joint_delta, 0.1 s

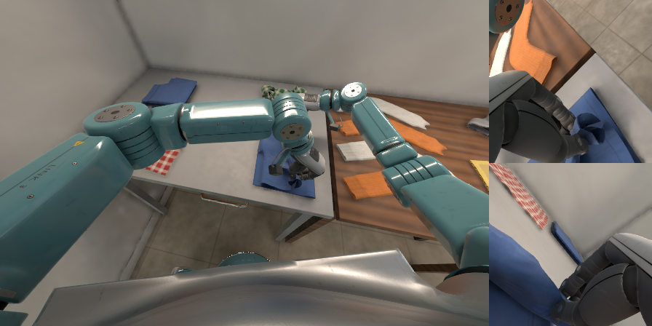R joints 52 32 -27 65 100 -61 -77, 634 -207 872, 32 38 -87, 29 83 47, 1, tips 15 35 125, 21 51 126, 3 51 127. L joints 86 -8 -88 86 76 -66 -13, 364 -176 887, 14 15 -98, 23 96 18, 0, tips 15 -39 125, 19 -55 124, 3 -50 127. Torso joints 262. Base. Head -6 57. Camera 156 -7 1302, 54 -5 -84, -10 -100 0

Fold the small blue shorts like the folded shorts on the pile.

R492493514474520491460499t505541478i498474485m503483489 L487471488465494508487500t505463479i501519490m502516491 B500500500 E500500
